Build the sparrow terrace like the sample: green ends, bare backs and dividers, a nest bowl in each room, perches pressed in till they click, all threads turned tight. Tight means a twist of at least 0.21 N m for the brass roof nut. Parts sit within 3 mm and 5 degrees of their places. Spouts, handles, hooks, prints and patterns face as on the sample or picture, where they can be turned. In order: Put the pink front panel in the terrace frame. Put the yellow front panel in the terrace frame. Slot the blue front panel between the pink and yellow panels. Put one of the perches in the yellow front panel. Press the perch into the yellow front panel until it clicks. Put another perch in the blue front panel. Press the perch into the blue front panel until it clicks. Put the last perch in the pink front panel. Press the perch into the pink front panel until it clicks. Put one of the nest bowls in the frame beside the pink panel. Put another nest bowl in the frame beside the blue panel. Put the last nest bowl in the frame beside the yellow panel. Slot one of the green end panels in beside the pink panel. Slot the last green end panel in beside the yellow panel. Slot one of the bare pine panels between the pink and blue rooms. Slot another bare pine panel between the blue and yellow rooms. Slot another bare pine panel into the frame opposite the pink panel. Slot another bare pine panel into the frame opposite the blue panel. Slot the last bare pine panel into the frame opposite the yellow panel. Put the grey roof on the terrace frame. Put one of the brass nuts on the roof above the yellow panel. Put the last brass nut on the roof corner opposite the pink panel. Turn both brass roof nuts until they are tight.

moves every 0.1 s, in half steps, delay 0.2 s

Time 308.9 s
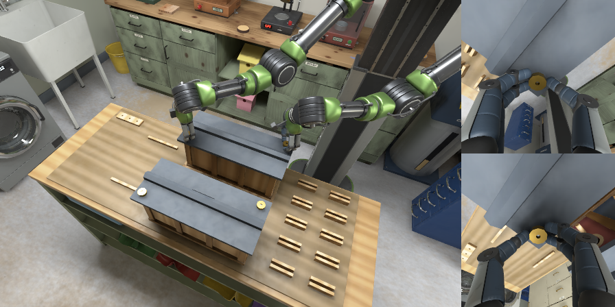C551 R465675416501600500551499414023t500478644i512519646m488518645e548621446 L560674406501600499465501594023t500522644i512481646m488481646e648628418

R502498502500364502500t500501499 L500498502500366502500
R502498502500372502500t500498501i500498501m500499501 L502498500500374502500t500502501i500503501m500501501
R502496502498410502500t500503500i500498500m500499500 L502498502499412504500t500499500i500501500m500501500
R500496502498462502500t500509497i500494498m500494498 L502498502498462502500t500493498i500506499m500505499
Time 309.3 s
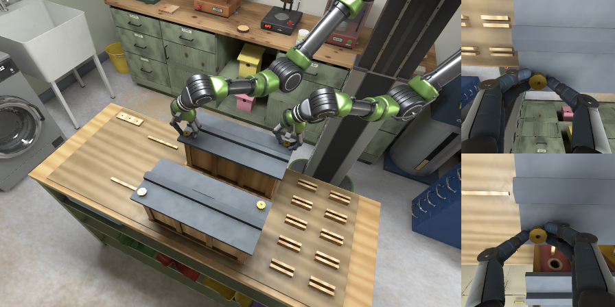C551 R466674416501600500598499479023t500478644i512519646m488518645e557632454 L560674406501600500407501538024t500522644i512480646m488482646e657636423

R502498502500532500500t500515495i500489496m500490497 L503498504498530500500t500486495i500509496m500510496
R502498502500588500500t500508498i500494498m500495499 L502500502500586498500t500486495i500510496m500511496
R504496501500622500500t500508498i500494498m500494499 L504498501500622500500t500486495i500511496m500511496
R505496503500634502500t500509497i500493498m500493498 L504498501502634500500m500510497
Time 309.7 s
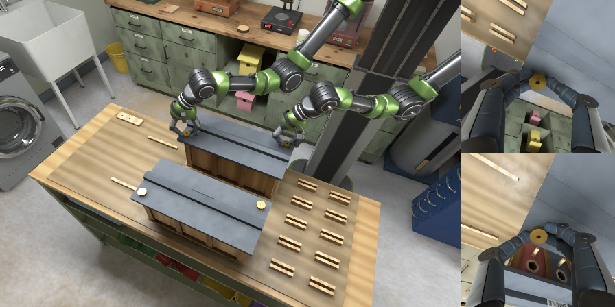C551 R465675416500600500599500511019t500480644i512517646m488517645e558634457 L560674406500600500400500507020t500520644i512483646m488483646e659638426

R505496503502636502500t500511496i500492497m500492497 L505498503502636502500
R505496503502638502500t500512496i500491497m500491497 L505498503502636500500
R505496503502638500500t500513495i500490497 L505498503502636500500
R505496503502628500500t500510497i500493498m500493498 L505496503502630500500t500490497i500508498m500508498
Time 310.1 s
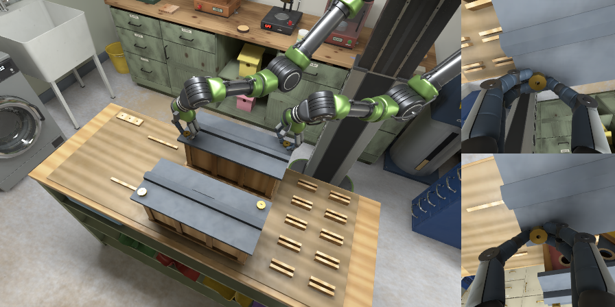C551 R465675416500600499580499440019t500481644i512517645m488516645e553628450 L560674406500600499432501574019t500519644i512483646m488484646e653633420

R505496505502590500500t500503499i500498499m500498499 L505496503502590500500t500497499i500503499m500503499
R505496503502546500500t500499500i500501500m500501500 L505496503502546500500t500501500i500499500m500499500
Rt500498500i500502500m500502500 Lt500502500i500499500m500499500
hold
